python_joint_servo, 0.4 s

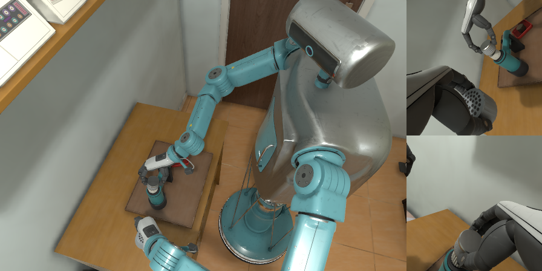R joints 64 0 -89 79 10 -59 95, 510 146 221, 21 35 -91, 96 10 26, 39, tips 15 16 124, 21 70 125, 4 70 126. L joints 29 71 -35 105 84 -42 -40, 477 348 258, 30 7 -95, -57 81 -12, 49, tips 16 -15 124, 21 -78 125, 4 -79 125. Torso joints 449. Base. Camera 274 527 1107, 7 -57 -82, -99 -12 0
right.servo_j([1.111, 0.008, -1.560, 1.387, 0.177, -1.037, 1.663])
right.gripper.move(0.039)
right.move_thumb(0.015, 0.016, 0.124)
right.move_index(0.021, 0.070, 0.125)
right.move_middle(0.004, 0.070, 0.126)
left.servo_j([0.499, 1.236, -0.607, 1.826, 1.467, -0.740, -0.705])
left.gripper.move(0.049)
left.move_thumb(0.016, -0.015, 0.124)
left.move_index(0.021, -0.078, 0.125)
left.move_middle(0.004, -0.079, 0.125)
torso.move(0.449)
base.move(0.000, 0.000, 0.000)

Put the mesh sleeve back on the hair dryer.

right.servo_j([1.105, -0.008, -1.568, 1.365, 0.157, -1.046, 1.667])
right.gripper.move(0.024)
right.move_thumb(0.016, 0.030, 0.122)
right.move_index(0.021, 0.062, 0.123)
right.move_middle(0.004, 0.065, 0.124)
left.servo_j([0.499, 1.236, -0.607, 1.826, 1.468, -0.740, -0.705])
left.gripper.move(0.034)
left.move_thumb(0.019, -0.058, 0.109)
left.move_index(0.020, -0.050, 0.118)
left.move_middle(0.005, -0.061, 0.119)
